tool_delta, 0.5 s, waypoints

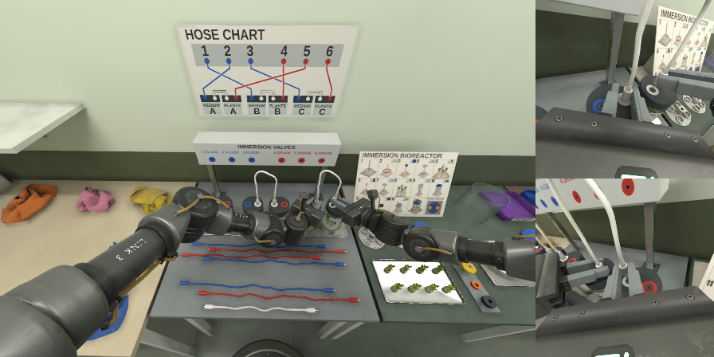R 260 590 476, -50 34 80, 85 0 53, 12. L 187 614 486, 52 34 78, 83 0 -56, 21. Base. Head 0 45. Camera 784, 0 70 71, 100 0 0

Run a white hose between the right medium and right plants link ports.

R484501506500499500488 L499500500500500500500 B500500500
